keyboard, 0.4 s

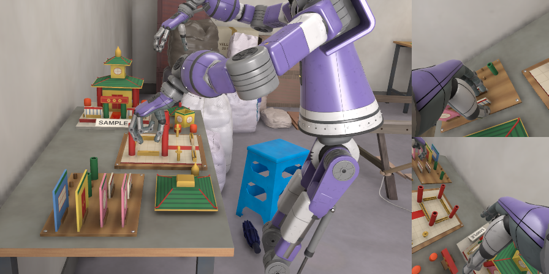R -115 237 1684, 0 100 0, -82 -1 -57, 96, tips 15 -12 123, 21 106 124, 4 106 125, -13 107 122. L -141 417 1157, 0 100 1, 98 0 21, 31, tips 15 -24 125, 24 -70 126, 6 -69 125, -10 -40 66. Base. Camera 1346, 2 33 94, 100 -5 0

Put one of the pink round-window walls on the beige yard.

L> a13 f6 s90 e3
